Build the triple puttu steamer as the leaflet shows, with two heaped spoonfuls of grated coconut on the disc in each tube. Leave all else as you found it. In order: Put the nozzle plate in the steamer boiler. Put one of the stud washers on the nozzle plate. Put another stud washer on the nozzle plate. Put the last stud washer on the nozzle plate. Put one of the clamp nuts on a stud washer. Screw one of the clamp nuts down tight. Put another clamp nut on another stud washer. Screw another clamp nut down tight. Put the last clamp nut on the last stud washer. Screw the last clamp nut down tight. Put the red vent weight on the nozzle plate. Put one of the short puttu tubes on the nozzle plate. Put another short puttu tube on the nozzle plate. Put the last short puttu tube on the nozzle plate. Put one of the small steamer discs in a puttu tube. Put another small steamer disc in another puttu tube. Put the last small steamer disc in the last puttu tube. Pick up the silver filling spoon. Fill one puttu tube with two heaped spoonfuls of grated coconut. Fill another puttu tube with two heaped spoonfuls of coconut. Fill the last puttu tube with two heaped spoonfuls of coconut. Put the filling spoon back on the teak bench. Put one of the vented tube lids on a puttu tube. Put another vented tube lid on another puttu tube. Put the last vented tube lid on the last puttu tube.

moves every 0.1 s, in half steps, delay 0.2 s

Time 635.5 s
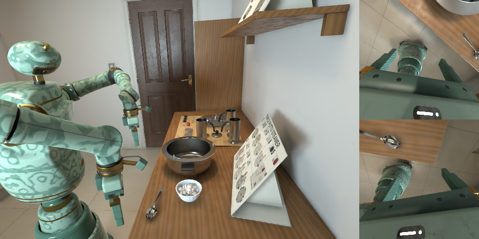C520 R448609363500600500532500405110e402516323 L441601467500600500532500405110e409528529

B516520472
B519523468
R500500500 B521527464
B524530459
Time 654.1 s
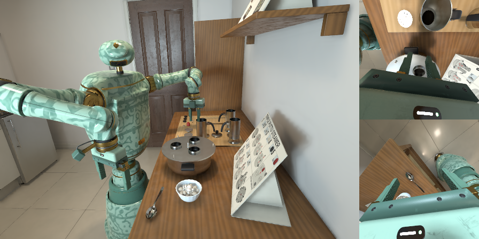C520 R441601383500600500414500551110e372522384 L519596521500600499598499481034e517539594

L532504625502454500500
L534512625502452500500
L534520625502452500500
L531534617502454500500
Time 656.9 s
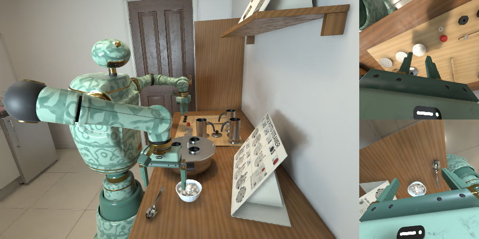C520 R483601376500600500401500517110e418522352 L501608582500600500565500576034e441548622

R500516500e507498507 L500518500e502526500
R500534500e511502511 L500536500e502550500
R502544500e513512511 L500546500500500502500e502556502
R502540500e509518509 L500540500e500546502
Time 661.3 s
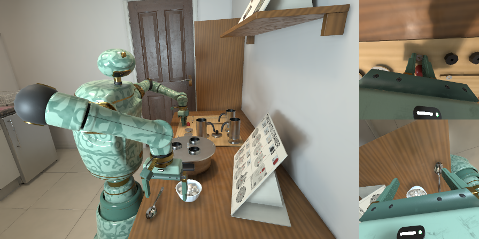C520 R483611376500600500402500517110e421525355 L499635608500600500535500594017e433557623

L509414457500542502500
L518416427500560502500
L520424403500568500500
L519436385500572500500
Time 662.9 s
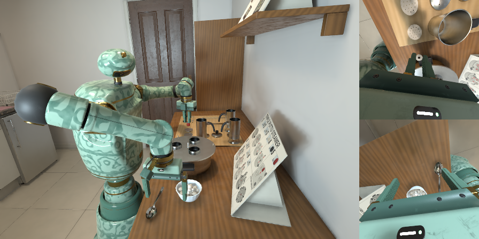C520 R483611376500600500402500517110e421525355 L504602512500600501576501435017e493567584

L479500364496572502500e540490375
L475500364496572502500e528486374
L472504367496570500500e518486373
L468506367498570500500e506486374
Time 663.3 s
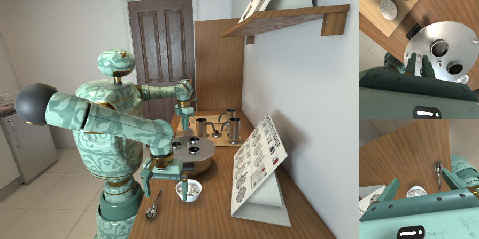C520 R483611376500600500401500517110e421524355 L501602487500600501538501408017e503563557

L466506367498570500500e494486373
L462506371496568500500e484486378
L459510382496562500500e477490392
L469510411496544502500e478494420
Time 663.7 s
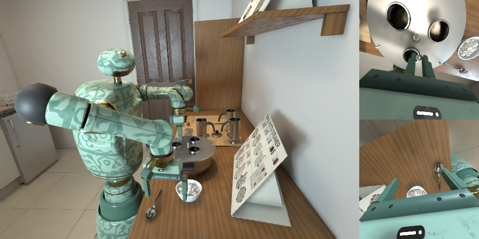C520 R483611375500600500401500517110e421524355 L494603460500600501488501401017e502560529

L479508442498524502500e482500448
L488504469498510502500
L493502485498506500500
hold
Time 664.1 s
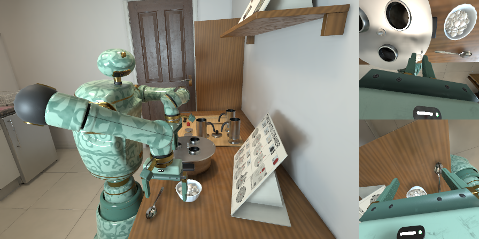C520 R483611376500600500401500517110e421524355 L488605445500600500465500406017e498558516

hold
L500500500
hold
hold
hold
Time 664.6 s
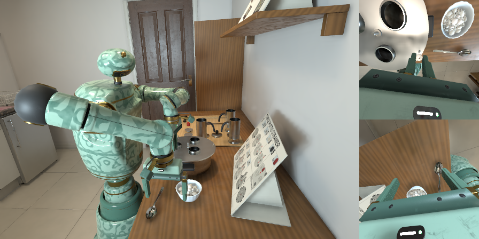C520 R483611375500600500402500517110e421525355 L488605445500600500465500406017e498559516

L496510500
L494520500
L492524499
L494520502
L500518500
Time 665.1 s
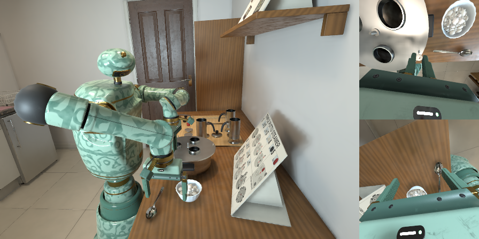C520 R483611375500600500402500517110e421525355 L487608445500600500465500406017e498561515

L506518500
L506516500
L502510500
L498504500
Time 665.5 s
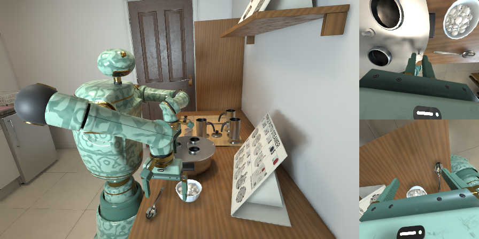C520 R483611375500600500401500517110e421525355 L488612445500600500465500406017e498563516

hold
hold
hold
L498510500
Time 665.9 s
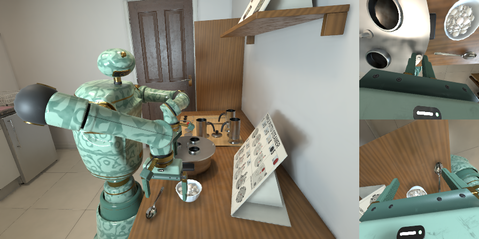C520 R483611375500600500401500517110e421525355 L488613445500600500465500406017e498564516

L498518500500500500511
L498514502
hold
L500500500
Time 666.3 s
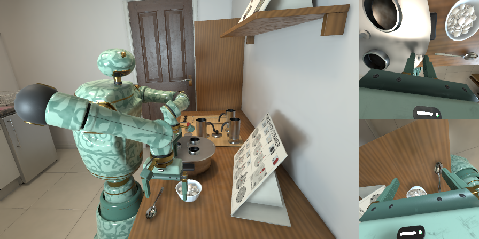C520 R483611376500600500401500517110e421525355 L488616445500600500465500406028e498565516

hold
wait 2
L500472502
L501448508500498500500e505474508
L507448541500488500500e515480537
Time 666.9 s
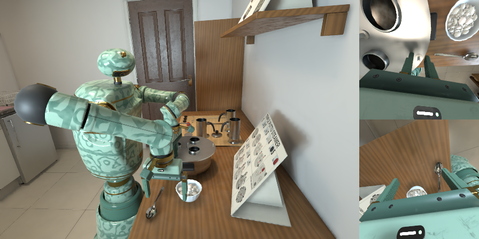C520 R483611375500600500401500517110e421525355 L488615445500600500465500406028e498564516

L512466579500476500506e526492576
L517480612500468500500e528502605
L522488630500464502500e522510624
L521494636502462502500e512514631
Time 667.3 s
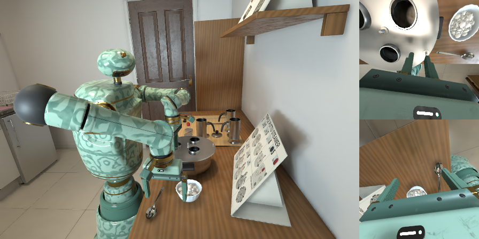C520 R483611375500600500402500517110e421525355 L490606459500600499479499402034e502562530

L521498638502460500500e500514632
L521502636502460500500e487512635
L521504638502460500500e475510638
L521506640502462502500e459510637
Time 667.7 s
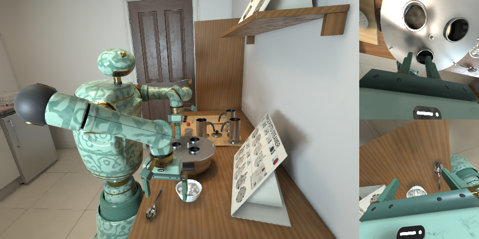C520 R483611375500600500402500517110e421525355 L494605484500600499504499400034e503565558

L521506638502462502500e445508634
L521508638502460500500e431504631
L521510636502460500500e422502620
L521510636502462500500
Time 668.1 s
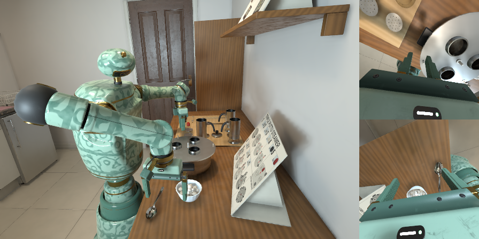C520 R483611376500600500401500517110e421525355 L499606517500600499535499406034e491566587

L521512636502462500500
L521514636502460500500
L521514636502460502500
L523516638502460502500
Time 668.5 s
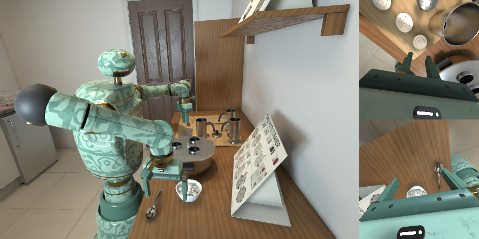C520 R483611376500600500402500517110e421525355 L503608542500600499557499418034e471566609

L523518638502462500500
L521520638502462498500
L521522636502460500500
L523526636502460500500
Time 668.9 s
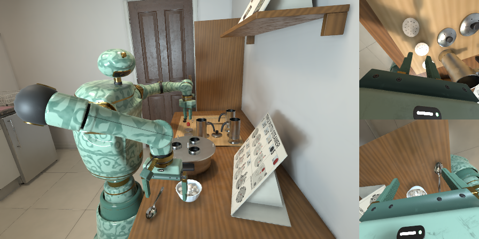C520 R483611376500600500402500517110e421525355 L508612574500600499580500440034e452563619

L523530636500462500500
L521534634500462498500
L520538630502462498500
L518550624502462500500
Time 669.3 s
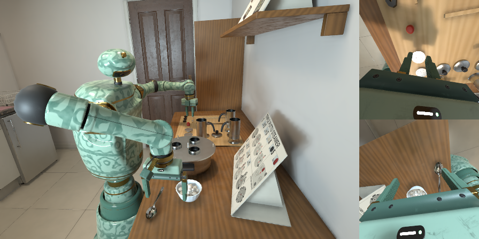C520 R483611376500600500402500517110e421525355 L513617599499600498592500462034e444561622

L517558612502466500500
L514552581502476500500
L506540549502484498500
L502526522502492498500
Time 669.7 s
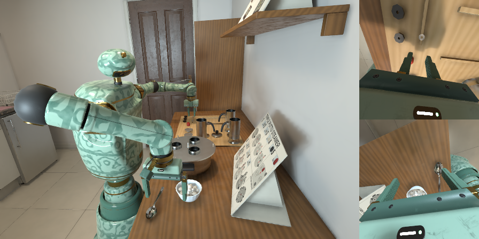C520 R483611376500600500401500517110e421525355 L516629624499600498599501488034e445564621

L501514512502496500500
L502506506502498500500
hold
hold
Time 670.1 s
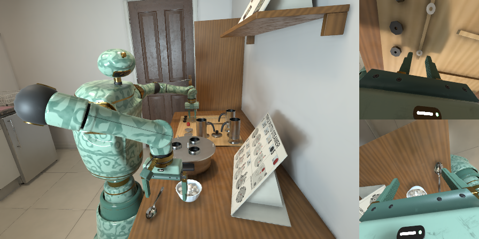C520 R483611376500600500401500517110e421525355 L517632628500600499600500492034e447565621

hold
hold
L498514500
L498528500
L498530498
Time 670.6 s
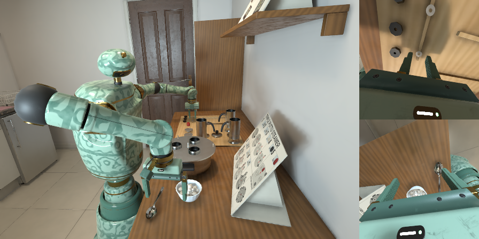C520 R483611376500600500401500517110e421525355 L517633628500600500600500492034e447565621

L500522498
L500512500
L498506500
hold
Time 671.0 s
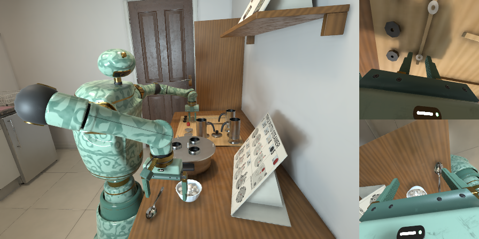C520 R483611376500600500402500517110e421525355 L517639628500600500600500492034e447566620

L500500502
hold
L500500500500500500466
hold
